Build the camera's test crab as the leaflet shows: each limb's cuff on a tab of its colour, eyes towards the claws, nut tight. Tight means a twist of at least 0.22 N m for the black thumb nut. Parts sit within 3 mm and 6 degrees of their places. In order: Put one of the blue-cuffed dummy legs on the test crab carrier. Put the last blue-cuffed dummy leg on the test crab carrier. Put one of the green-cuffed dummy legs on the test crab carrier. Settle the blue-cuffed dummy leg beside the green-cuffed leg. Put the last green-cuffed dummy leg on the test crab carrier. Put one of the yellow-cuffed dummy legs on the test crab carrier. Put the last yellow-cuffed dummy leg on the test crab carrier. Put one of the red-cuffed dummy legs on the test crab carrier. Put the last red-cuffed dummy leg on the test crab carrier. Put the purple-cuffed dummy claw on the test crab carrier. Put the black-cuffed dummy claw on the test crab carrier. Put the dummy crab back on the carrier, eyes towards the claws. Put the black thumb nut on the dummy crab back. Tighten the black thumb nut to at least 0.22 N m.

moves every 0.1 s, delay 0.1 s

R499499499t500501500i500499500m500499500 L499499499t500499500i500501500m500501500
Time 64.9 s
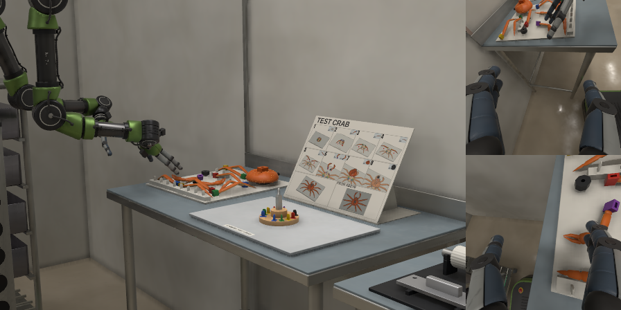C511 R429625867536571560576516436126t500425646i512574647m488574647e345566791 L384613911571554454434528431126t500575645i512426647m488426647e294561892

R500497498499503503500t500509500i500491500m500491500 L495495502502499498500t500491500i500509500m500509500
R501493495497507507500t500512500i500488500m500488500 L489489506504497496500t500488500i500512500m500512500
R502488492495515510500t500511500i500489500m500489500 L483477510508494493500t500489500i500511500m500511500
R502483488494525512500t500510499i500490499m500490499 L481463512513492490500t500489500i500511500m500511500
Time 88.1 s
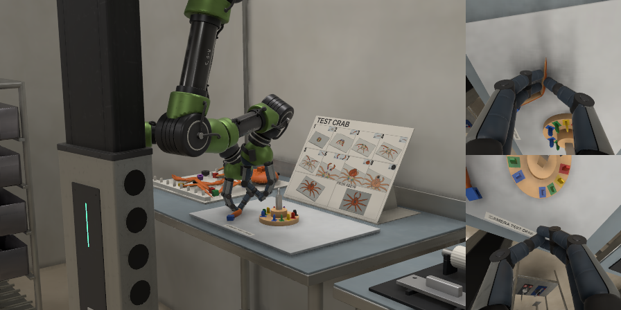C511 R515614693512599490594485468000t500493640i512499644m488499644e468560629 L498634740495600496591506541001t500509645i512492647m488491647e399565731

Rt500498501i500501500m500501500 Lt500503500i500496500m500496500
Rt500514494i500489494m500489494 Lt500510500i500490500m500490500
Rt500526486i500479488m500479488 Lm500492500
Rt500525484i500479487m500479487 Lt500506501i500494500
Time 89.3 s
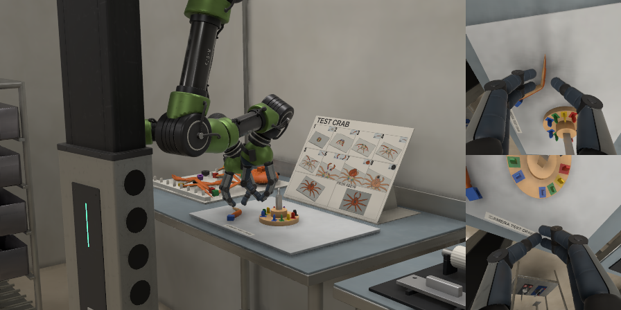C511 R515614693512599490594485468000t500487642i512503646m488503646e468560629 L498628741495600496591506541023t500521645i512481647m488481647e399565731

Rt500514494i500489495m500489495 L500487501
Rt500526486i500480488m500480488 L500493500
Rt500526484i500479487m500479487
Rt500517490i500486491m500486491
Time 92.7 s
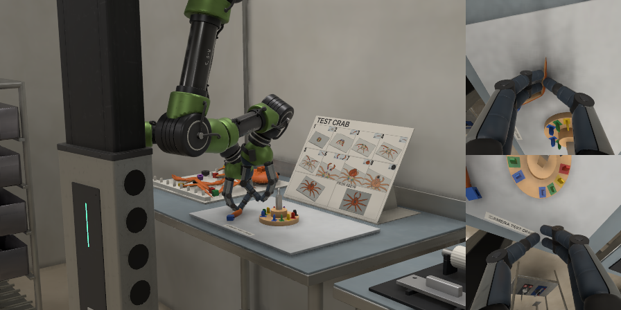C511 R515614693512599490594485468001t500486643i512504646m488504646e468560629 L499634740495600496592506538000t500508644i512493646m488493647e400565731

Rt500526486i500479488m500479488
Rt500525484i500479487m500479487
Rt500516491i500486492m500486492 Lt500475485i500522488m500523488
Rt500507497i500492496m500492496 Lt500489495i500510496m500510496
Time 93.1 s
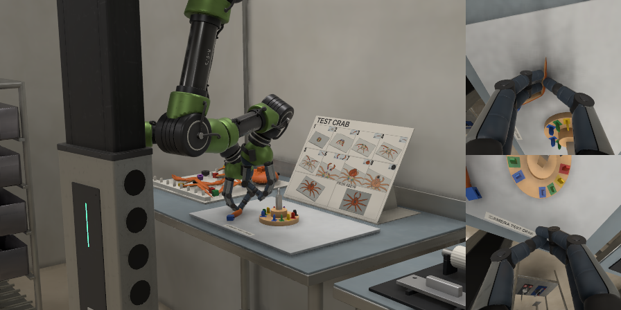C511 R515614693512599490594485468000t500497638i512497642m488497642e468560629 L499634740495600496592506538000t500508644i512493646m488493647e400565731

Rt500501500i500498499m500498499 Lt500501500i500499500m500499500
Rt500496502i500502501m500502501 Lt500502500i500498500m500498500
Rt500490504i500507503m500507503 Lt500502500i500497500m500497500
Rt500489504i500507503m500507503 Lt500503500i500496500m500497500
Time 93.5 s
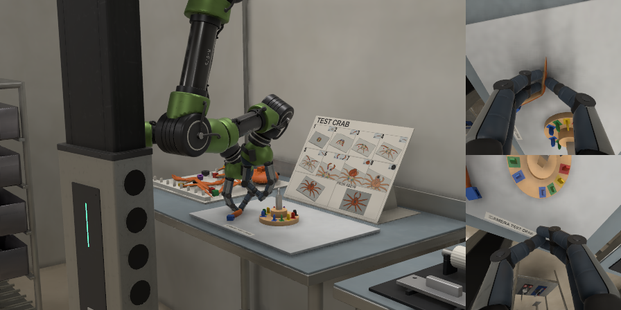C511 R515614693512599490594485468000t500494640i512499644m488499644e468560629 L499634740495600496592506538003t500511645i512490647m488490647e400565731

Lt500510500i500490500m500490500
Rt500498501i500501500m500501500
Rt500514494i500489495m500489495 Lt500506501
Rt500526486i500479488m500479488
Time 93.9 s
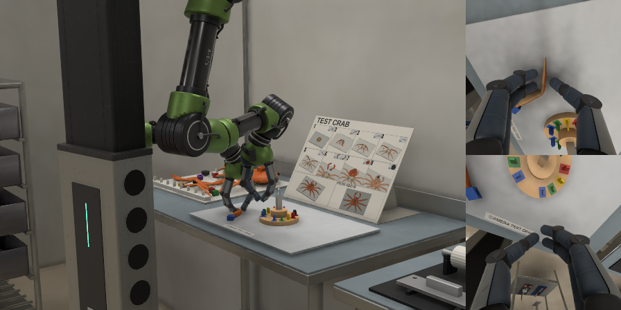C511 R515614693512599490594485468001t500486643i512504646m488504646e468560629 L499634740495600496592506538020t500520645i512482647m488482647e400565731

Rt500526484i500479487m500479487 Li500499500
Rt500516490i500486491m500486491 L500495500
Rt500508497i500492496m500492496 L500488500
Rt500502500i500497499m500497499 L500482501
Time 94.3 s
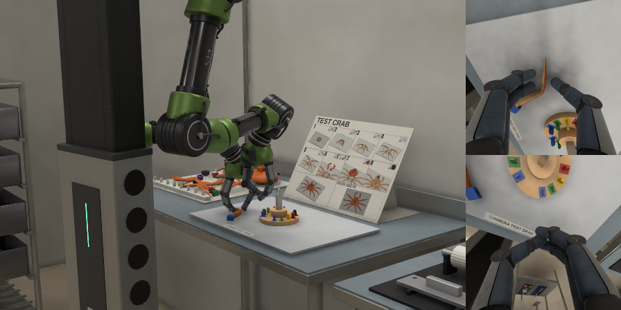C511 R515614693512599490594485468000t500496638i512497642m488497642e468560629 L499633740495600496592506538023t500520646i512480647m488480647e400565731

Rt500496502i500502501m500502501 L500478501
Rt500491504i500506503m500506503 L500478501
Rt500489504i500507503m500507503 L500481500
L500487500
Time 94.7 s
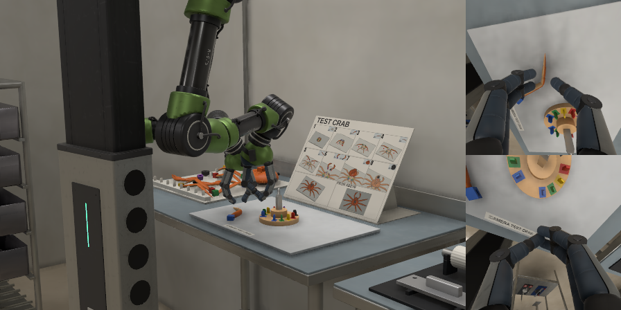C511 R515614693512599490594485468000t500492641i512500645m488500645e468560629 L499626741495600496592506538023t500520646i512480647m488480647e399565731

Rt500498501i500501500m500501500
Rt500514494i500489494m500489494
Rt500526486i500479488m500479488
Rt500526484i500479487m500479487
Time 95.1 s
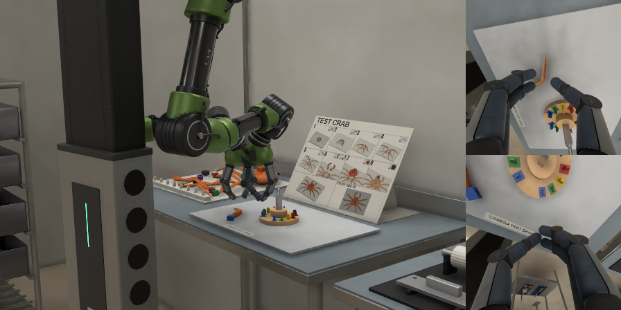C511 R515614693512599490594485468000t500492641i512499644m488499644e468560629 L499624741495600496592506538023t500520646i512480647m488480647e399565731

Rt500517491i500486492m500486492
Rt500508496i500492496m500492496 L499502500
Rt500502500i500497499m500497499 L500507499500501500500
Rt500496502i500502501m500501501 L500514499
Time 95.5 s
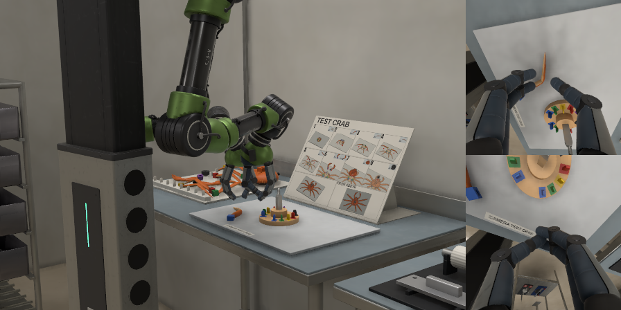C511 R515614693512599490594485468000t500496639i512497643m488497643e468560629 L499624741495600496592506538023t500520646i512480647m488480647e399565731

Rt500491504i500506503m500506503 L500520499500502500500
Rt500490504i500507503m500507503 L500522499
Rt500491503 L499520499
Rt500498500i500501500m500501500 L499516499
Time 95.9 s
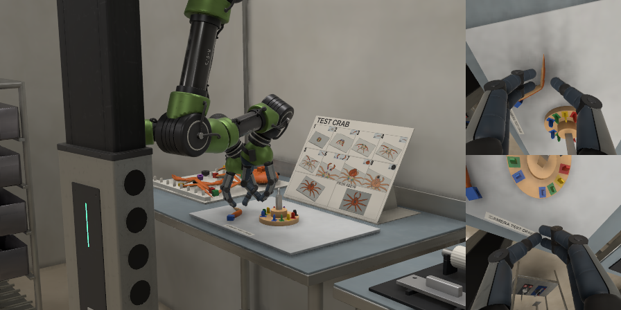C511 R515614693512599490594485468000t500487643i512503646m488503646e468560629 L499631741495600496593506536023t500520646i512480647m488480647e400565731

Rt500514493i500489494m500489494
Rt500526486i500479488m500479488
Rt500526485i500479487m500479487 L499501500
Rt500516491i500486492m500486492 Lt500495500i500505500m500506500
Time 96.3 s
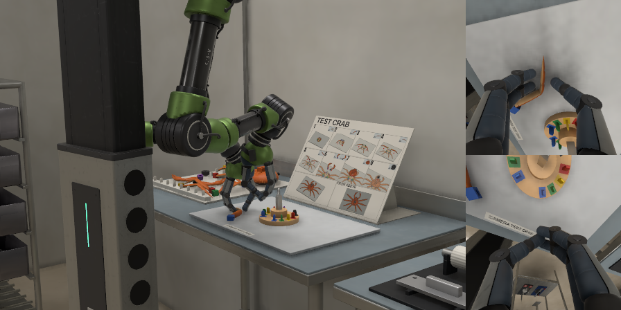C511 R515614693512599490594485468000t500496639i512497643m488497643e468560629 L499634741495600496593506536023t500520646i512480647m488480647e400565731

Rt500508496i500492495m500492495
Rt500501500i500497499m500497499 Lt500495500i500505500m500506500
Rt500496502i500502501m500502501 Lt500495500i500505500m500506500
Rt500490504i500506503m500506503 Lt500495500i500505500m500506500
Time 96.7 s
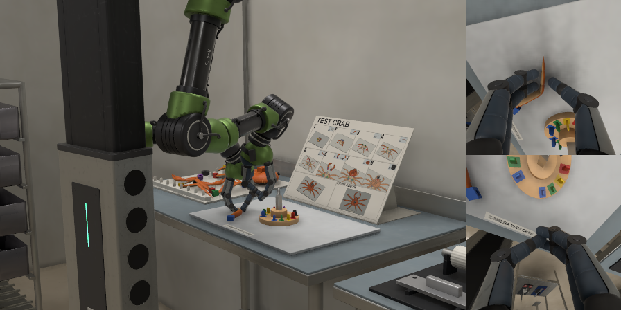C511 R515614693512599490594485468000t500495639i512498643m488498643e468560629 L499634741495600496593506536013t500515646i512485647m488486647e400565731

Rt500489504i500507503m500507503 Lt500495500i500505500m500506500
Lt500495500i500506500m500506500
Rt500498501i500501500m500501500 Lt500495500i500506500m500506499
Rt500514494i500489494m500489494 Lt500496499i500503499m500504499
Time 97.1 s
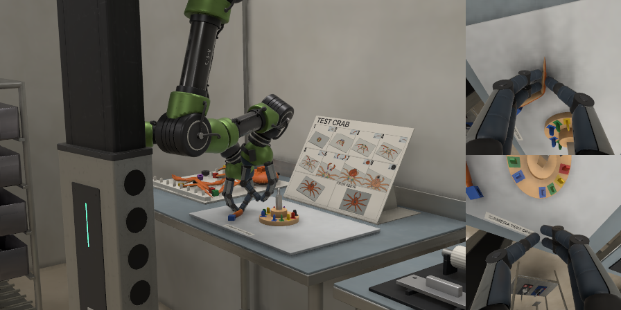C511 R515614693512599490594485468002t500485643i512504646m488504646e468560629 L499634741495600496593506536003t500510646i512490647m488491648e400565731

Rt500526486i500479488m500479488 Lt500484491i500512494m500514493
Rt500526484i500479487m500479487 Lt500473482i500521488m500523487
Rt500516491i500486492m500486492 Lt500468478i500526485m500527484
Rt500508497i500492496m500492496 Lt500470479
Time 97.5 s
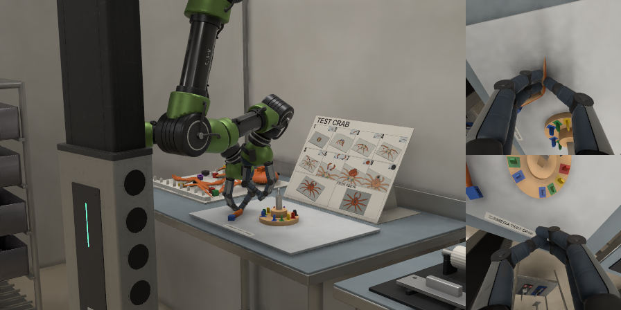C511 R515614693512599490594485468000t500497638i512497642m488497642e468560629 L499634741495600496593506536000t500508644i512492646m488493647e400565731

Rt500502500i500497499m500497499 Lt500471480
Rt500496502i500501501m500501501 Lt500471481
Rt500491504i500506503m500506503
Rt500490504i500507503m500507503
Rt500491503
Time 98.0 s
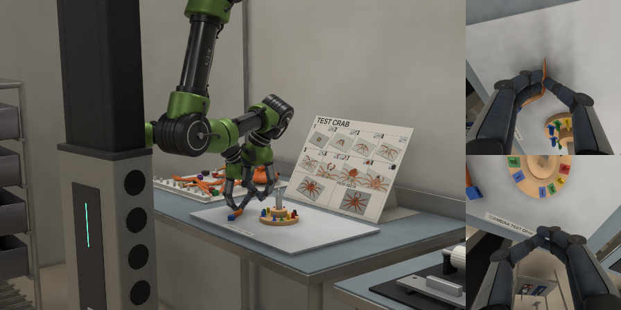C511 R515614693512599490594485468000t500493640i512499644m488499644e468560629 L499634741495600496593506536000t500508644i512492646m488493647e400565731

Rt500499500i500500499m500500499 Lt500475484i500522488m500523487
Rt500515493i500488494m500488494 Lt500489495i500510496m500510496
Rt500527485i500479487m500479487 Lt500501500i500499500m500499500
Rt500525485i500480488m500480488 Lt500502500i500498500m500498500
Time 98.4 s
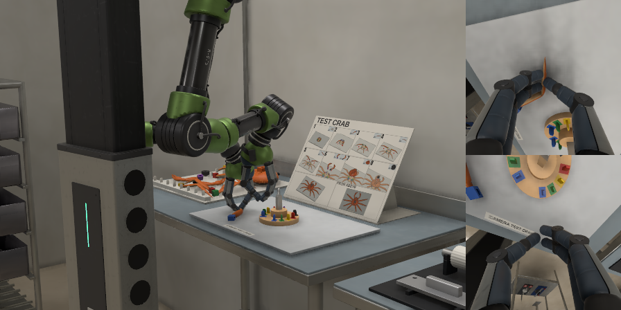C511 R515614693512599490594485468000t500489642i512501644m488501644e468560629 L499634741495600496593506536000t500508644i512492646m488492647e400565731

Rt500516491i500486492m500486492 Lt500502500i500497500m500497500
Rt500507496i500492496m500492496 Lt500503500i500496500m500496500
Rt500502500i500497499m500497499 Lt500510500i500491500m500489500
Rt500496502i500501501m500501501 Lm500491500
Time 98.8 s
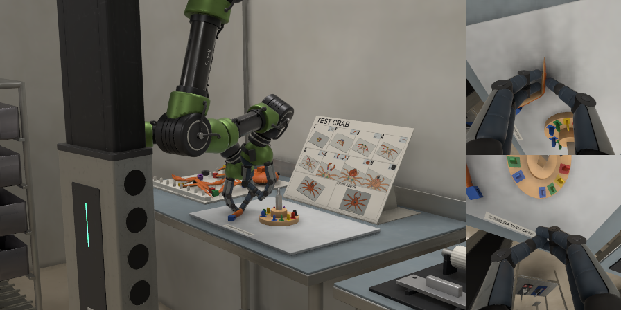C511 R515614693512599490594485468000t500496639i512497643m488497643e468560629 L499634741495600496593506536005t500511645i512488647m488489647e400565731

Rt500491504i500506503m500506503 Lt500506501
Rt500490504i500507503m500507503
Rt500491503 L499499500t500501501
Rt500498501i500501500m500501500 L500494500
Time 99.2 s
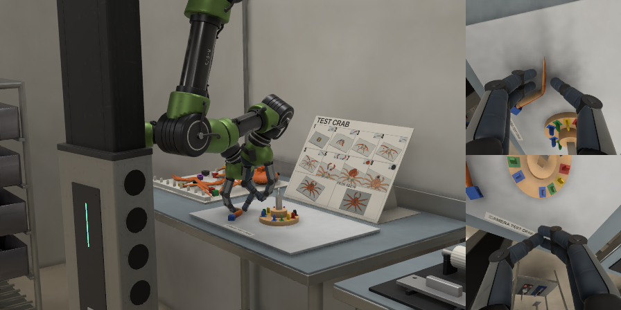C511 R515614693512599490594485468000t500489642i512502645m488502645e468560629 L499634741495600496593506536022t500520645i512481647m488481647e400565731

Rt500514494i500489494m500489494 L500488500
Rt500526486i500479488m500479488 L501482500
Rt500526484i500479487m500479487 L500478500
Rt500516490i500486491m500486491 L500478500
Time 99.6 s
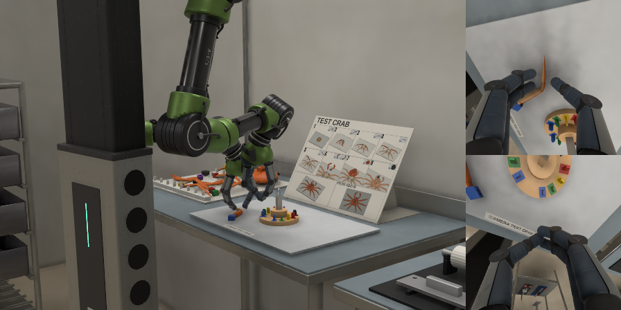C511 R515614693512599490594485468000t500494640i512499643m488499643e468560629 L499631741495600496593506536023t500520646i512481647m488480647e400565731

Rt500508496i500492496m500492496 L500481501
Rt500502500i500497499m500497499 L500487500
Rt500496502i500502501m500502501
Rt500491504i500506503m500506503
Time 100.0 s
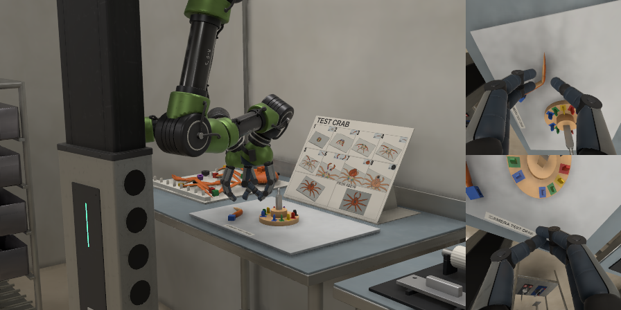C511 R515614693512599490594485468000t500496639i512498643m488498643e468560629 L499624741495600496593506536023t500520646i512481647m488480647e400565731

Rt500490504i500507503m500507503
Rt500491503
Rt500498500i500501500m500501500
Rt500514493i500489494m500489494 L499502500
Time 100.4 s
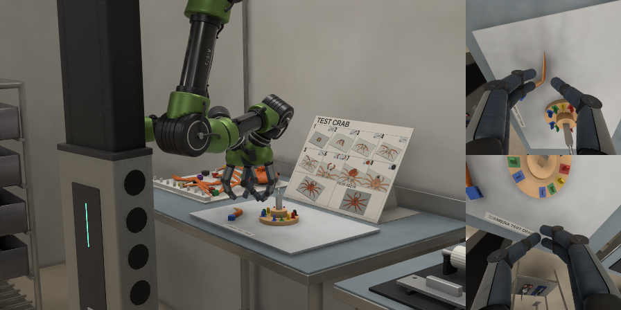C511 R515614693512599490594485468000t500486643i512504646m488504646e468560629 L500624741495600496593506536023t500520646i512481647m488480647e400565731

Rt500526486i500479488m500479488 L500508500500499500500
Rt500525485i500479487m500479487 L500514500
Rt500516491i500486492m500486492 L500520500
Rt500507497i500492496m500492496 L499521500500499499500
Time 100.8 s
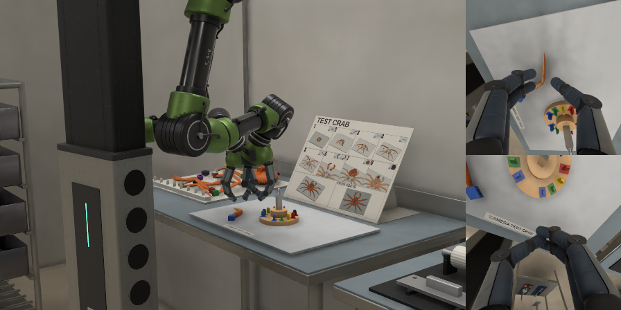C511 R515614693512599490594485468000t500497638i512497642m488497643e468560629 L500626741495600496593506537023t500520646i512481647m488480647e400565731

Rt500502500i500497499m500497499 L498520500
Rt500496502i500501501m500501501 L498516499
Rt500491504i500506503m500506503
Rt500489504i500507503m500507503 L499504499
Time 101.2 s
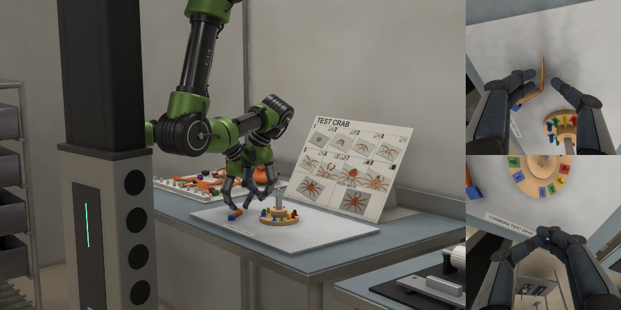C511 R515614693512599490594485468000t500495640i512498644m488498644e468560629 L499633741495600496592506538023t500520646i512481647m488480647e400565731

hold
Rt500498501i500501500m500501500 Lt500494500i500506500m500506500
Rt500514494i500489494m500489494
Rt500526486i500479488m500479488 Lt500494500m500507500
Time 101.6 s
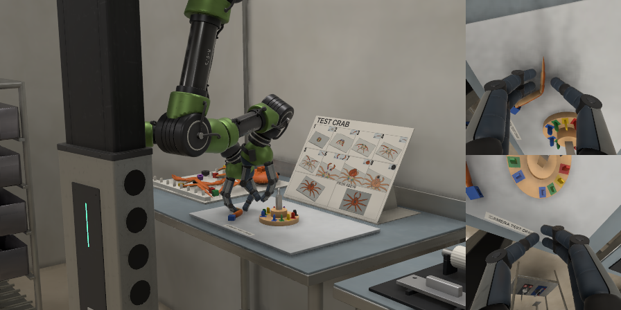C511 R515614693512599490594485468002t500485643i512504646m488504646e468560629 L499634741496600496592506538021t500520646i512481647m488481647e400565731

Rt500526484i500479487m500479487 Lt500494500i500506500m500507500
Rt500517490i500486491m500486491 Lt500494500i500506500m500507500
Rt500508496i500492495m500492495 Lt500494500i500506500m500507500
Rt500502500i500497499m500497499 Lt500494499i500506499m500507499
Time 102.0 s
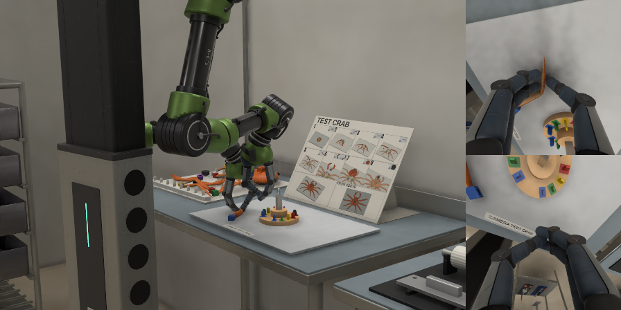C511 R515614693512599490594485468000t500497638i512497642m488497642e468560629 L499634741496600496592506538005t500512646i512489647m488489647e400565731

Rt500496502i500501501m500501501 Lt500496498i500503499m500505498
Rt500491504i500506503m500506503 Lt500483491i500513494m500514493
Rt500490504i500507503m500507503 Lt500472482i500522488m500523487
Lt500468478i500526485m500527484
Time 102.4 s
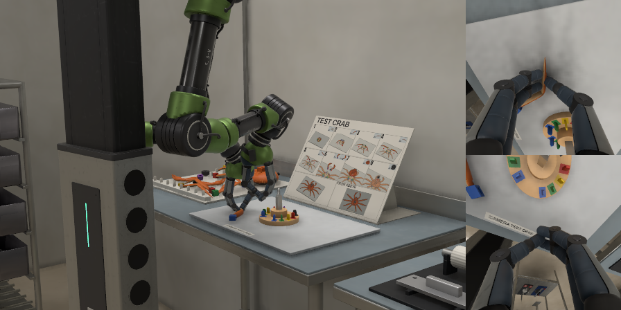C511 R515614693512599490594485468000t500493640i512499644m488499644e468560629 L499634741496600496592506538001t500509646i512491647m488492647e400565731

Rt500498500i500501500m500501500 Lt500469479
Rt500514493i500489494m500489494 Lt500470480
Rt500526486i500479488m500479488
Rt500525485i500479487m500479487
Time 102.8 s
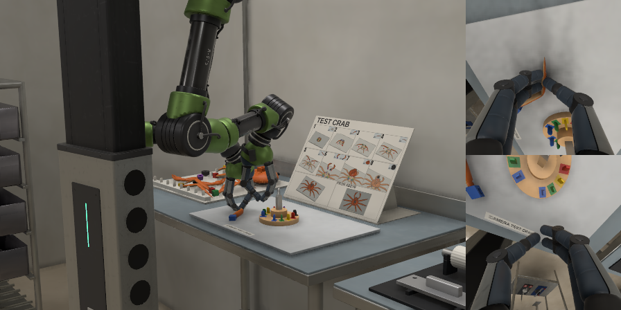C511 R515614693512599490594485468000t500489642i512502645m488502645e468560629 L499634741496600496592506538000t500508644i512492646m488493647e400565731

Rt500516491i500486492m500486492
Rt500507496i500492495m500492495 Lt500474484i500522488m500523487
Rt500502500i500497499m500497499 Lt500489495i500510496m500510496
Rt500496502i500501501m500501501 Lt500501500i500499500m500499500
Rt500491504i500506503m500506503 Lt500502500i500498500m500498500
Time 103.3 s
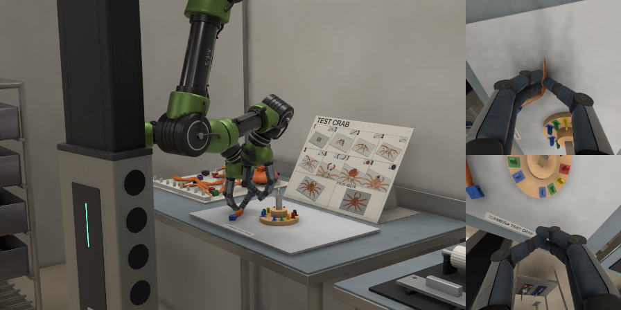C511 R515614693512599490594485468000t500496639i512498643m488498643e468560629 L499634741496600496592506538000t500508644i512491647m488492647e400565731

Rt500489504i500507503m500507503 Lt500502500i500497500m500497500
Lt500503500i500496500m500497500
Rt500498501i500501500m500501500 Lt500510500i500491500m500489500
Rt500514494i500489494m500489494 Lm500491499
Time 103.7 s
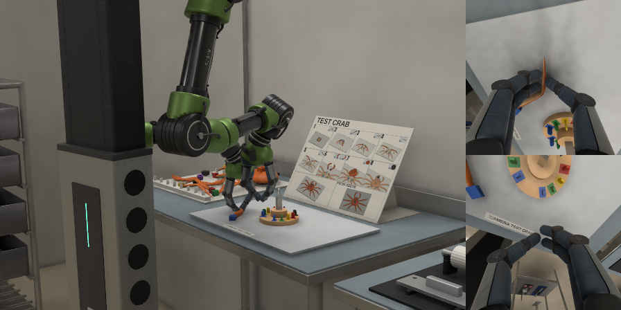C511 R515614693512599490594485468001t500486643i512504646m488504646e468560629 L499634741496600496592506538005t500511645i512488647m488489647e400565731

Rt500526486i500479488m500479488
Rt500526484i500479487m500479487
Rt500517491i500486492m500486492 Lm500499500
Rt500508496i500492496m500492496 L500495500
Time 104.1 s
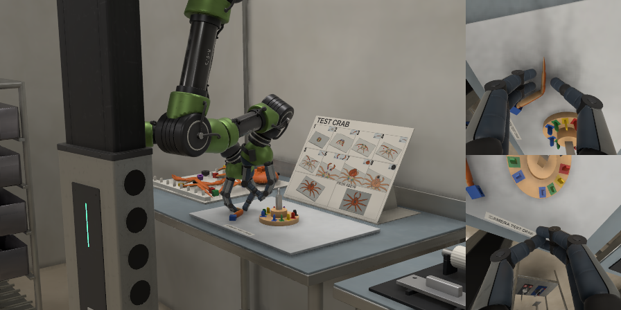C511 R515614693512599490594485468000t500496638i512497642m488497642e468560629 L499634741496600496592506538023t500520645i512481647m488481646e400565731

Rt500502500i500497499m500497499 L500488500
Rt500496502i500501501m500501501 L500482501
Rt500491504i500506503m500506503 L500478501
Rt500490504i500507503m500507503 L500478501
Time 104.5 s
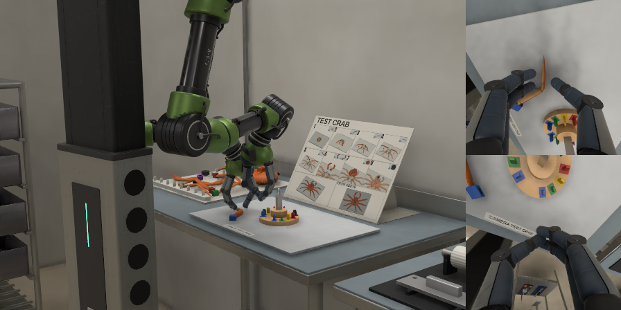C511 R515614693512599490594485468000t500495640i512498644m488498644e468560629 L500631741496600496592506538023t500521645i512480647m488480646e400565731

Rt500491503 L500481500
Rt500498500i500501500m500501500 L500487500
Rt500514493i500489494m500489494
Rt500526486i500479488m500479488
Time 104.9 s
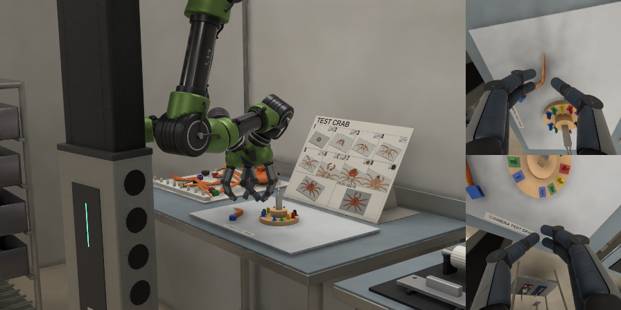C511 R515614693512599490594485468001t500485643i512504646m488504646e468560629 L500624741496600496592506538023t500521645i512480647m488480646e400565731

Rt500525485i500479487m500479487
Rt500516491i500486492m500486492
Rt500508496i500492495m500492495
Rt500502500i500497499m500497499 L500502500
Rt500496502i500501501m500501501 L500507500500499500500
